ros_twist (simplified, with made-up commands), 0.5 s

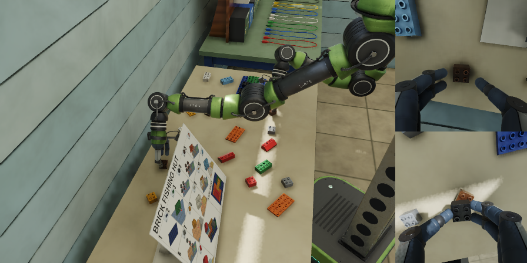R 439 98 801, 1 -2 -100, 38 -92 2, 26, tips 0 -21 144, 12 22 146, -12 22 146. L 540 667 786, 0 0 -100, -65 76 0, 46, tips 0 32 145, 12 -31 146, -12 -31 147. Base. Camera -234 1116 1724, 57 -47 -67, -66 -75 -4

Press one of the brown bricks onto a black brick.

right_twist: {linear: {x: 0.223, y: -0.073, z: -0.005}, angular: {x: -0.03, y: -0.01, z: 0.18}}
right_gripper: {position: 0.011}
right_thumb: {thumb_x: 0.000, thumb_y: 0.000, thumb_z: 0.000}
right_index: {index_x: 0.000, index_y: 0.000, index_z: 0.000}
right_middle: {middle_x: 0.000, middle_y: 0.000, middle_z: 0.000}
left_twist: {linear: {x: 0.000, y: 0.000, z: 0.000}, angular: {x: 0.00, y: 0.00, z: 0.00}}
left_gripper: {position: 0.046}
left_thumb: {thumb_x: 0.000, thumb_y: 0.000, thumb_z: 0.000}
left_index: {index_x: 0.000, index_y: 0.000, index_z: 0.000}
left_middle: {middle_x: 0.000, middle_y: 0.000, middle_z: 0.000}
cmd_vel: {linear: {x: 0.000, y: 0.000}, angular: {z: 0.000}}
